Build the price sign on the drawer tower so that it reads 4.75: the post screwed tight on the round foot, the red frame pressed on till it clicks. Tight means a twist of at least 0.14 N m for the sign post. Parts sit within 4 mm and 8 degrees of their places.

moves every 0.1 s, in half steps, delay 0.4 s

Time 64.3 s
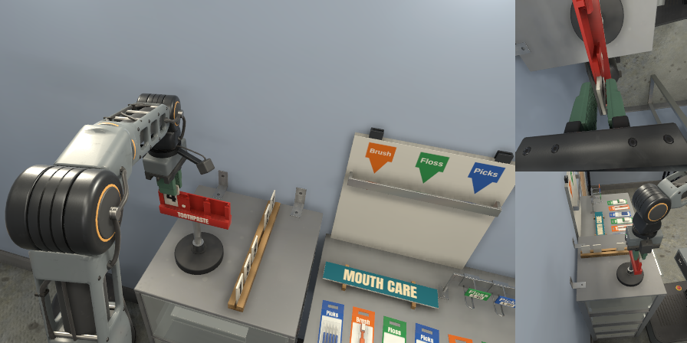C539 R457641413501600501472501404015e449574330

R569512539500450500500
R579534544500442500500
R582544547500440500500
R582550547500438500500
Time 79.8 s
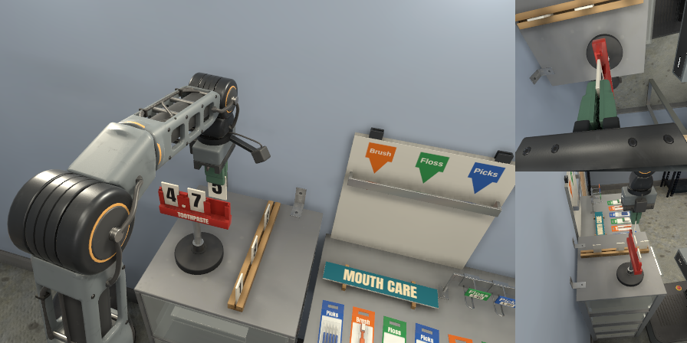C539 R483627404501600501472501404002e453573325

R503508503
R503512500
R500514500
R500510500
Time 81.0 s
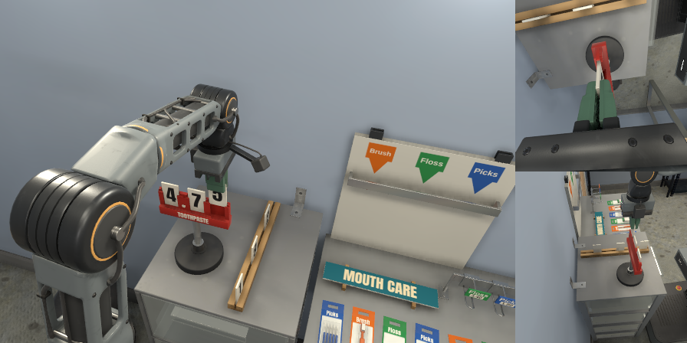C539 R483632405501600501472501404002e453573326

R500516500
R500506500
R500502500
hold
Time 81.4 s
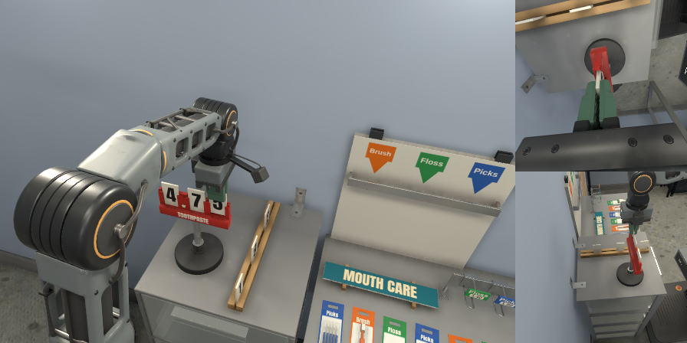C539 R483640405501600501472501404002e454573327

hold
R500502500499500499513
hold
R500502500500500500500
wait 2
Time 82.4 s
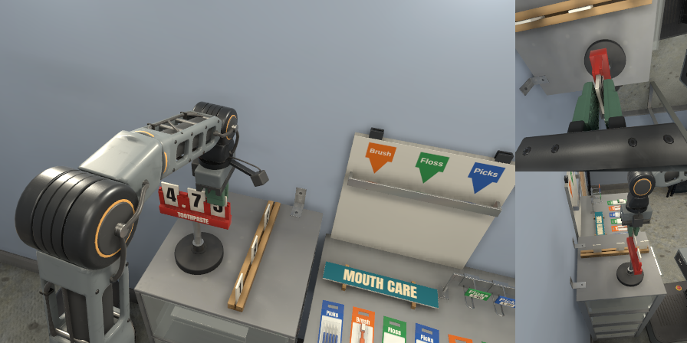C539 R483641405501600501472501404015e454574327

hold
R500468500500500500540
R499438499500498500540
R490424493500488500540
R479424484500476500540
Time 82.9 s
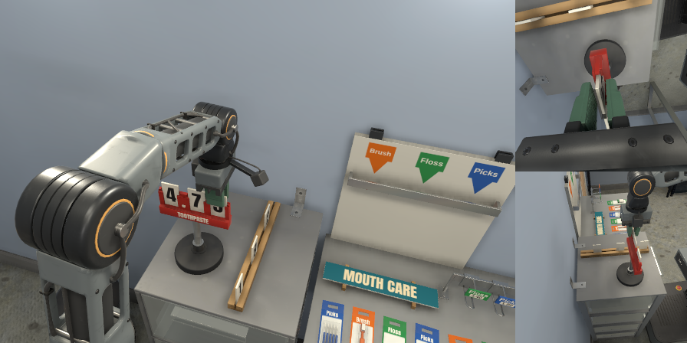C539 R483641405501600501472501404015e454574327

R466436469500458500540
R455450457500442500540
R448464453497434500540
R445474453497434500540
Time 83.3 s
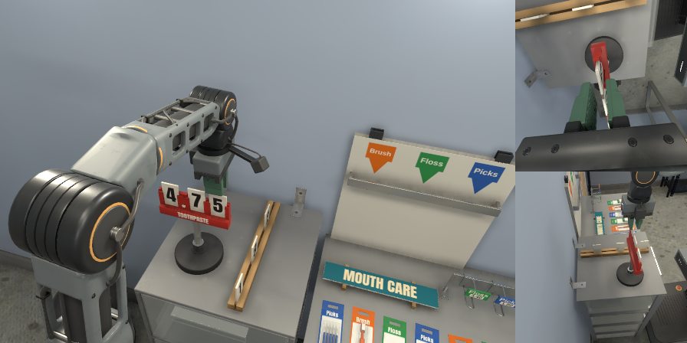C539 R483631404501600501476501403020e453573325

R452484457499440501538
R459490462500448500500
R470500473500462500500
R479508484499476501500
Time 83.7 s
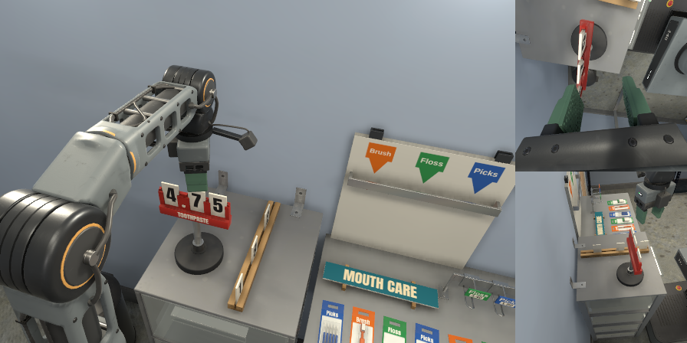C539 R475620397501600501508501400051e449572315

R490508493499488501500
R497504497
hold
hold
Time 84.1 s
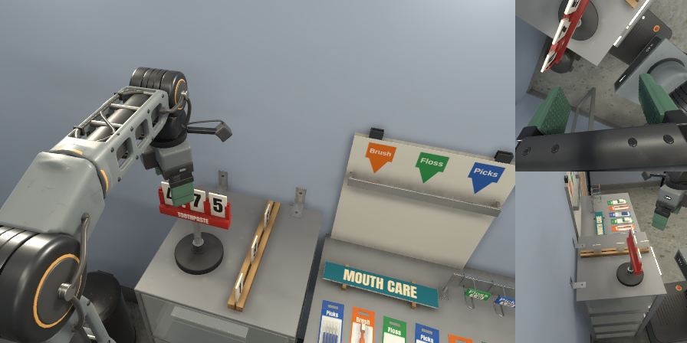C539 R464617388501600501551501414092e446572305

hold
hold
hold
hold
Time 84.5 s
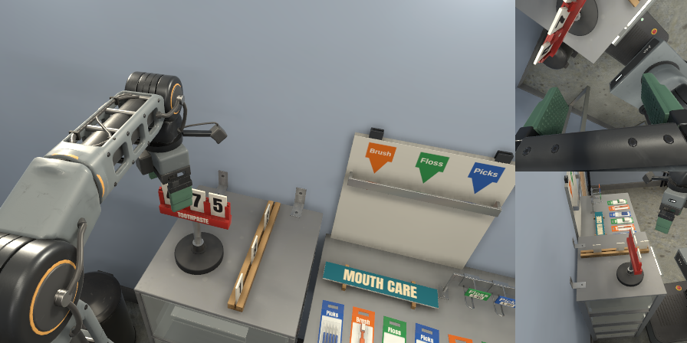C539 R463618387501600501555500417094e446572304

hold
hold
hold
hold
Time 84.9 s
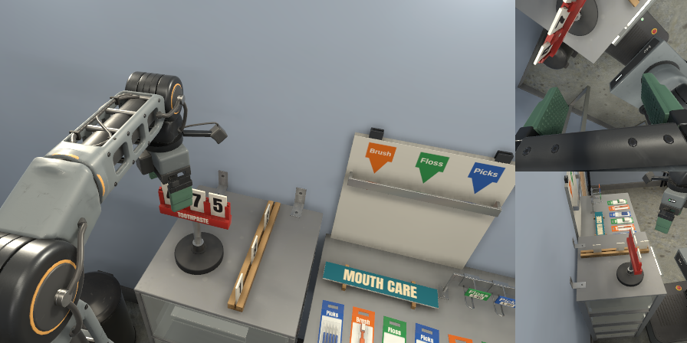C539 R463618387501600501555500417094e446572304

hold
hold
hold
hold
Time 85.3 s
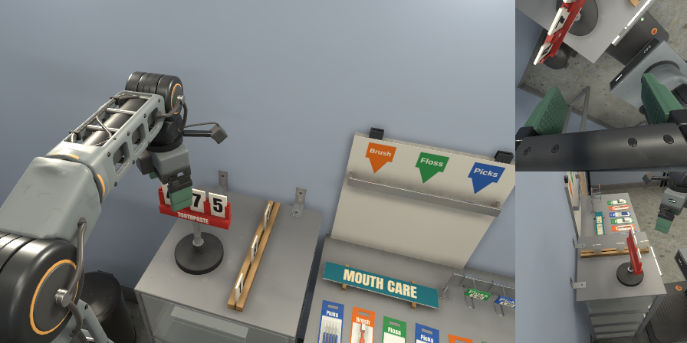C539 R463618387501600501555500417094e446572304

done
